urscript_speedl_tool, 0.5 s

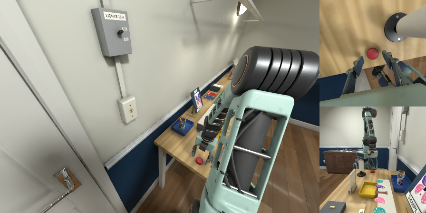R 248 639 394, 0 100 0, 78 0 -62, 68. Base. Camera 686, 0 56 83, 100 0 0

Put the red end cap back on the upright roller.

speedl(in_tool([0.001, -0.001, 0.032, 0.00, 0.00, 0.00]), a=5)
rq_move(129)
set_base([0.000, 0.000, 0.000])
